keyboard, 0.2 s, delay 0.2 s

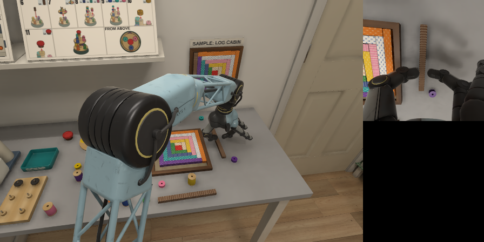R 172 637 668, 4 99 15, 99 -6 15, 17, tips 0 -21 158, 30 125 157, 0 19 161, -30 124 157. Camera 679, 0 63 78, 100 -1 0

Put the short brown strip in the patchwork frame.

> f6
